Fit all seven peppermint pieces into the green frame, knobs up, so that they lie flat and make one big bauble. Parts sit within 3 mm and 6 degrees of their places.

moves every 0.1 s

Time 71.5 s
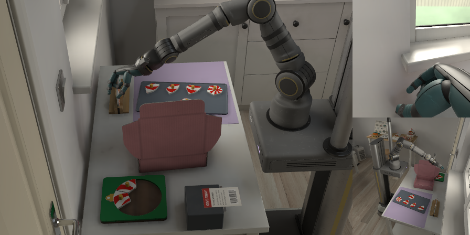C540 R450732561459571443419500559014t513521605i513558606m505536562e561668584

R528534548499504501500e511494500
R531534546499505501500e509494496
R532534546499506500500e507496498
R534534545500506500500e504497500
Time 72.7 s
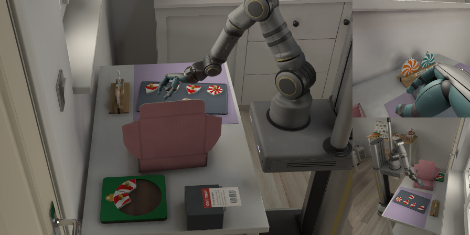C540 R487769608443569455438500579014t513521605i513558606m505536562e564669590

R540534538500510500500e497516526
R537531535500509500500
R532527530500508499500
R522519521500506500500
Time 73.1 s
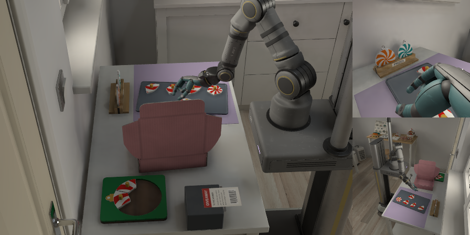C540 R500779621439569461447500585014t513521605i513558606m505536562e563675599

R512510511
hold
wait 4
R499500499
R498500499
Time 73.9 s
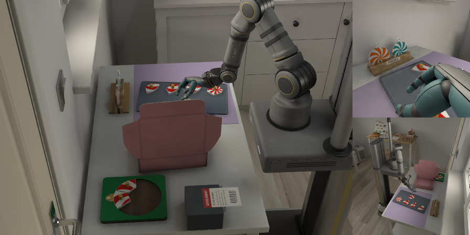C540 R502781622438569463449500586014t513521605i513558606m505536562e563676601

hold
hold
hold
B501500500
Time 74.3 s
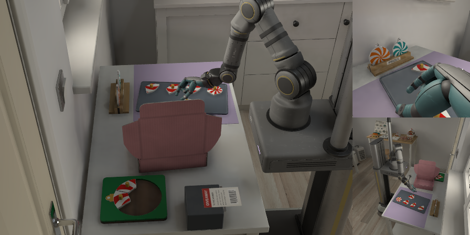C540 R502781622438569463448500586014t513521605i513558606m505536562e562676601

B510499501
B525498502
B538496503
R496501500500500499500 B542496504
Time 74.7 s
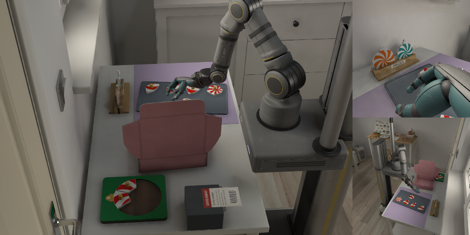C540 R490781622438569462448500585014t513521605i513558606m505536562e553676601

R499500500 B534497503
B518498502
hold
hold
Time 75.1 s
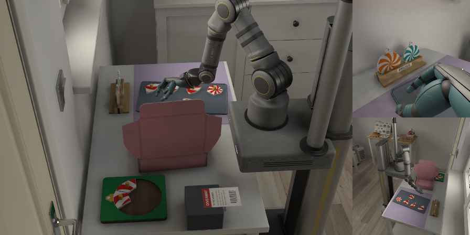C540 R483781622439569462448500585014t513521605i513558606m505536562e544676601

hold
hold
hold
hold
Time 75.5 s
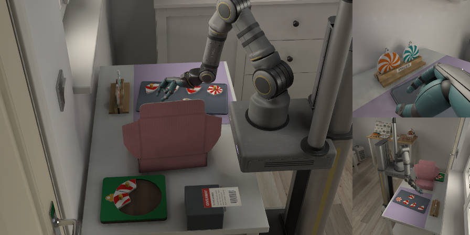C540 R483781622439569462448500585014t513521605i513558606m505536562e544676601

R508501510500497500500
R517503522500495500500
R528504536500492500500
R535506544500490500500
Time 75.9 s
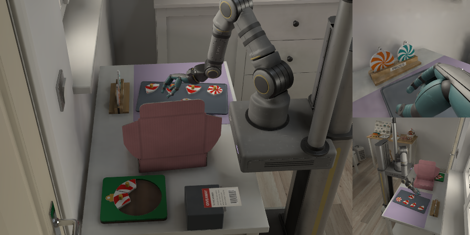C540 R489782630441569458442500581014t513521605i513558606m505536562e546678605

R539506549500488500500
R540506550500488500500
R540506550500488500500
R540506549500488500500
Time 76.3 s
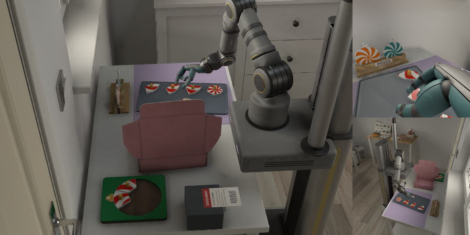C540 R504784648448569450430500572014t513521605i513558606m505536562e552684615

R540506549500488500500
R539506548500488499500
R536505544500489499500
R531505538500491500500
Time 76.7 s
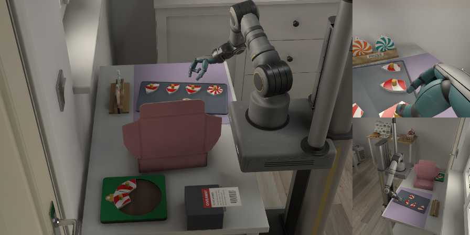C540 R518786665456569442421500561014t513521605i513558606m505536562e557696624

R523503529500493500500
R516502521501495500500
R509501511
hold
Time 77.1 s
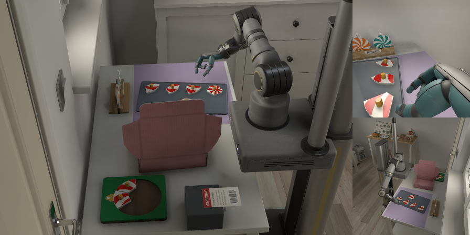C540 R524787672459569440417500556014t513521605i513558606m505536562e561704629

R500500501500500500500
hold
hold
R495502494
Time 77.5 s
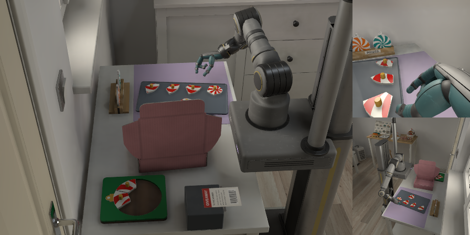C540 R524787672459569440417500556014t513521605i513558606m505536562e561705629

R491505487
R484511477
R480515471
R481516473
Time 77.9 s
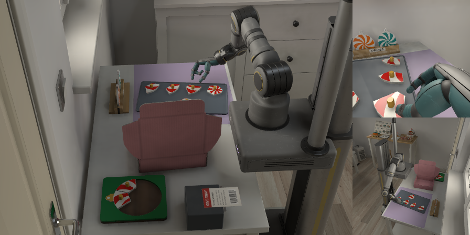C540 R519791664459569440417500556014t513521605i513558606m505536562e558703627

R485514479
R491511487
R494508491
hold
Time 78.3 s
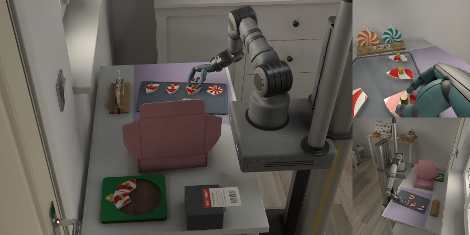C540 R515795659459569440417500556014t513521605i513558606m505536562e556703627

R498502498
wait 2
Ri500499500
Rt500503500i500496500
Rt499505500i500494500
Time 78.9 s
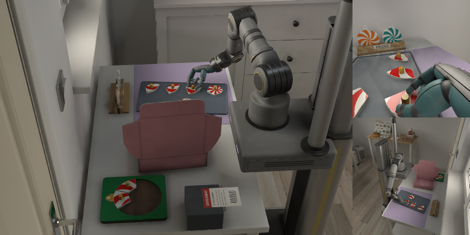C540 R515796659459569440417500556012t513522605i513556606m505536562e556703627

Ri500494500
Rt499504500i500493500
Rt500505500i501493500
Ri501493500
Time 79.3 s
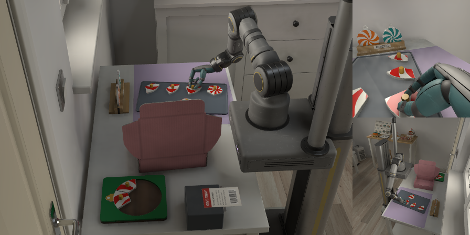C540 R515796659459569440417500556004t513526605i513549606m505536562e556703627

Rt499500500i501494500
Rt500504499i501494498
Rt500509497i501490496m500500498
Ri501493497m501500497
